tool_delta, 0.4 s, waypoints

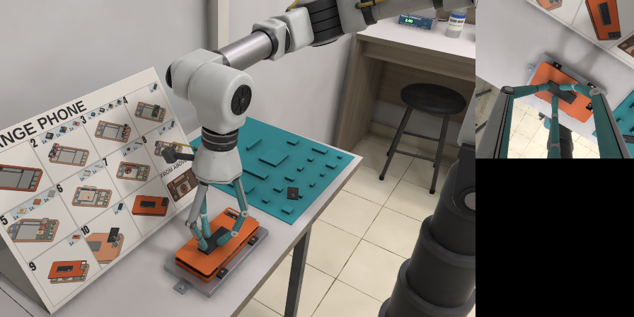R -35 569 566, -7 99 -7, 56 10 82, 24, tips 0 -20 199, 15 10 201, -15 9 201. Base. Camera 626, 1 56 83, 100 -3 0

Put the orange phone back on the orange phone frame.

R501502509499499499485t500500500i489498497m511499497 B500500500
